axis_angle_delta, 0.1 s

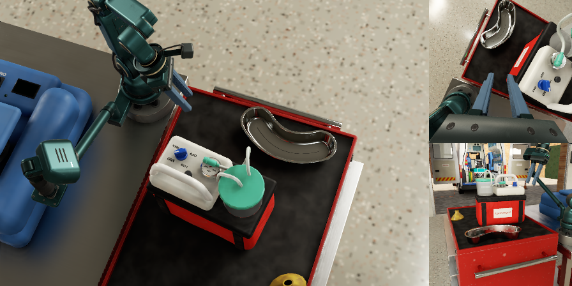R 190 -97 236, 37 2 -93, 32 -94 11, 28. Camera 595 -683 1589, -21 34 -92, 93 35 -8

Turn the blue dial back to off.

position: 1.2 -7.4 2.5; rotation: -0.80 0.33 0.49 17.2
